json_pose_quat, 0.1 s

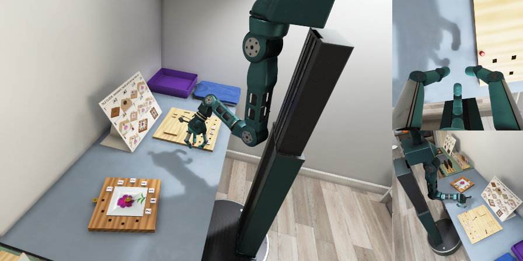R 281 -68 79, 0 1 -100, -68 -73 -1, 36, tips 0 -26 152, 23 13 153, -23 13 152. Base. Camera 148 841 857, 12 -79 -60, -97 -21 9
{"arm": {"position": [0.281, -0.068, 0.079], "rotation": [0.006, -0.930, 0.367, 0.001], "gripper": 0.036, "thumb": [0.000, -0.026, 0.152], "index": [0.023, 0.013, 0.153], "middle": [-0.023, 0.013, 0.152]}, "base": [0.000, 0.000, 0.000]}

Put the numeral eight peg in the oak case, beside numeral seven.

{"arm": {"position": [0.248, -0.127, 0.073], "rotation": [0.000, -0.923, 0.385, 0.002], "gripper": 0.037, "thumb": [0.000, -0.027, 0.153], "middle": [-0.022, 0.013, 0.152]}}
